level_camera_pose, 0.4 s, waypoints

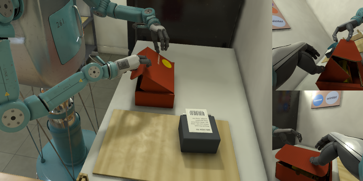R 15 512 797, 47 60 65, 84 -54 -11, 39, tips 16 20 124, 21 74 125, 4 74 125. L 109 523 952, 11 74 -66, -37 65 67, 40, tips 15 -22 124, 21 -78 126, 4 -76 125. Base. Camera 675, 0 63 78, 100 1 0
R504628449547560565584446489039t500500500i500500500m500500500 L527631488511574434463565567040t500500500i500500500m500500500 B500500500

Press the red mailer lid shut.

Rt499500500m500499500 L536632478502593464483536592072t501522499i500490499m500488500
